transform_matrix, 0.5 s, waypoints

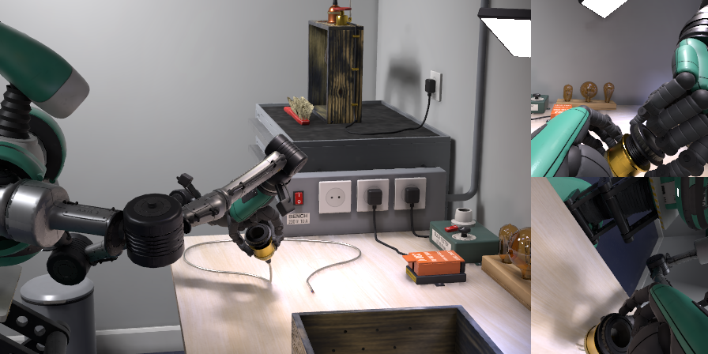R 562 -32 917, 33 53 -79, -95 21 -25, 44, tips 15 7 124, 15 87 125, 6 44 67, -10 43 59, -22 41 54. L 573 -9 890, 27 -78 -57, -92 -4 -39, 40, tips 15 -19 124, 21 -73 125, 4 -75 125, -12 -68 122, -28 -70 109. Camera 309 -1719 1455, 15 96 -24, 99 -16 0
right matrix: -0.031 -0.945 0.325 0.562 -0.825 0.208 0.526 -0.032 -0.564 -0.252 -0.786 0.917; gripper: 0.044; thumb: 0.015 0.007 0.124; index: 0.015 0.087 0.125; middle: 0.006 0.044 0.067; ring: -0.010 0.043 0.059; little: -0.022 0.041 0.054
left matrix: -0.282 -0.920 0.274 0.573 -0.629 -0.039 -0.776 -0.009 0.724 -0.391 -0.568 0.890; gripper: 0.040; thumb: 0.015 -0.019 0.124; index: 0.021 -0.073 0.125; middle: 0.004 -0.075 0.125; ring: -0.012 -0.068 0.122; little: -0.028 -0.070 0.109

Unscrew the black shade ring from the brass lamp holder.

right matrix: -0.565 -0.758 0.326 0.562 -0.558 0.642 0.526 -0.032 -0.607 0.115 -0.786 0.916; thumb: 0.015 0.005 0.124; middle: 0.006 0.043 0.074; ring: -0.010 0.040 0.064; little: -0.021 0.039 0.059
left matrix: -0.282 -0.919 0.275 0.573 -0.629 -0.039 -0.777 -0.009 0.725 -0.392 -0.567 0.891; gripper: 0.025; thumb: 0.018 -0.040 0.120; index: 0.020 -0.061 0.123; middle: 0.004 -0.070 0.124; little: -0.028 -0.069 0.109
